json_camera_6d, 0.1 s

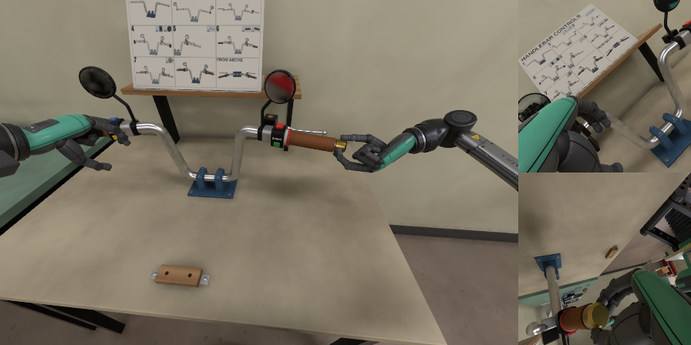R 208 -64 473, -89 -36 27, -38 93 -1, 23, tips 13 25 124, 23 66 126, 6 61 123, -10 43 56, -22 42 51. L -328 -45 427, 19 37 91, -34 89 -29, 51, tips 15 -14 125, 24 -79 126, 6 -80 125, -10 -40 66, -21 -40 60. Base. Head 3 34. Camera 525, -1 -75 -66
{"right": {"position": [0.208, -0.064, 0.473], "rotation": [0.247, 0.110, 0.963, -0.377, 0.926, -0.009], "gripper": 0.023, "thumb": [0.013, 0.025, 0.124], "index": [0.023, 0.066, 0.126], "middle": [0.006, 0.061, 0.123], "ring": [-0.010, 0.043, 0.056], "little": [-0.022, 0.042, 0.051]}, "left": {"position": [-0.328, -0.045, 0.427], "rotation": [0.922, 0.253, -0.295, -0.339, 0.894, -0.293], "gripper": 0.051, "thumb": [0.015, -0.014, 0.125], "index": [0.024, -0.079, 0.126], "middle": [0.006, -0.080, 0.125], "ring": [-0.010, -0.040, 0.066], "little": [-0.021, -0.040, 0.060]}, "base": [0.000, 0.000, 0.000], "head": [0.050, 0.601]}

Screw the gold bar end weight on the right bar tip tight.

{"right": {"position": [0.208, -0.064, 0.473], "rotation": [0.247, 0.110, 0.963, -0.377, 0.926, -0.009], "gripper": 0.007, "thumb": [0.027, 0.058, 0.111], "index": [0.020, 0.044, 0.118], "middle": [0.005, 0.056, 0.122], "ring": [-0.010, 0.043, 0.056], "little": [-0.021, 0.041, 0.051]}, "left": {"position": [-0.328, -0.045, 0.428], "rotation": [0.922, 0.252, -0.295, -0.339, 0.894, -0.294], "gripper": 0.051, "thumb": [0.016, -0.014, 0.125], "index": [0.024, -0.080, 0.126], "middle": [0.006, -0.081, 0.125], "ring": [-0.010, -0.040, 0.066], "little": [-0.021, -0.040, 0.060]}, "base": [0.000, 0.000, -0.001], "head": [0.050, 0.601]}
